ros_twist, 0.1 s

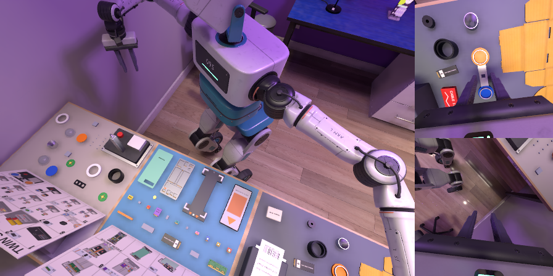R 348 -364 147, 0 0 -100, 93 -38 0, 41. L 167 796 38, 0 0 -100, -51 86 0, 40. Base. Camera 474 463 826, -28 -41 -87, -84 55 2

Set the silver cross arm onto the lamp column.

right_twist: {linear: {x: 0.000, y: 0.000, z: 0.000}, angular: {x: 0.00, y: 0.00, z: 0.00}}
right_gripper: {position: 0.041}
left_twist: {linear: {x: 0.009, y: -0.005, z: -0.066}, angular: {x: 0.00, y: 0.00, z: 0.00}}
left_gripper: {position: 0.036}
cmd_vel: {linear: {x: 0.000, y: 0.000}, angular: {z: 0.00}}
